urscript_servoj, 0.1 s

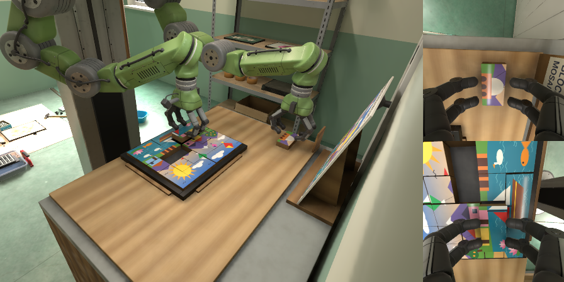R joints -32 -31 84 63 114 155 -34, 390 -7 903, 0 0 -100, -100 1 0, 38, tips 18 -27 130, 18 27 130, -18 26 130, -18 -27 130. L joints 3 33 33 39 49 -133 -133, 645 224 889, 0 0 -100, 100 0 0, 48, tips 18 32 130, 18 -32 130, -18 -32 130, -18 32 130. Torso joints 687. Base. Camera 858 -512 1323, -49 68 -55, 79 61 5
servoj([-0.5525, -0.5381, 1.4608, 1.0945, 1.9937, 2.7014, -0.5864]) # right
rq_move(179) # right
set_thumb([0.018, -0.027, 0.130]) # right
set_index([0.018, 0.027, 0.130]) # right
set_middle([-0.018, 0.026, 0.130]) # right
set_ring([-0.018, -0.027, 0.130]) # right
servoj([0.0446, 0.5750, 0.5757, 0.6877, 0.8553, -2.3256, -2.3238]) # left
rq_move(158) # left
set_thumb([0.018, 0.032, 0.130]) # left
set_index([0.018, -0.032, 0.130]) # left
set_middle([-0.018, -0.032, 0.130]) # left
set_ring([-0.018, 0.032, 0.130]) # left
set_torso([0.687])
set_base([0.000, 0.000, 0.0000])

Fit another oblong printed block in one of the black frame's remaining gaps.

servoj([-0.5519, -0.5390, 1.4616, 1.0938, 1.9946, 2.7004, -0.5904]) # right
rq_move(208) # right
set_thumb([0.018, -0.023, 0.129]) # right
set_index([0.018, 0.019, 0.127]) # right
set_middle([-0.018, 0.019, 0.127]) # right
set_ring([-0.018, -0.019, 0.128]) # right
servoj([0.0440, 0.5753, 0.5731, 0.6881, 0.8533, -2.3222, -2.3256]) # left
set_thumb([0.018, 0.031, 0.130]) # left
